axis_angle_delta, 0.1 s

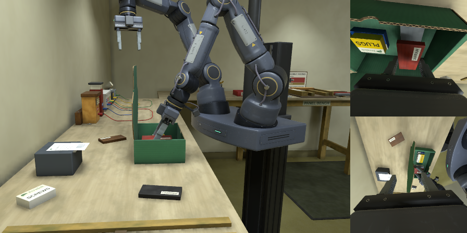R 464 -177 401, 3 20 -98, -98 18 0, 66. L 437 39 79, 44 -18 -88, 38 93 0, 54. Base. Camera 824 922 351, -45 -87 -20, -89 46 1

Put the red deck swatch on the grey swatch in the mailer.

right position: 0.0 0.0 0.0
left position: 0.0 0.1 -2.3; rotation: -0.58 -0.80 0.15 0.1; gripper: 4.6
base: 0.0 0.0 0.0
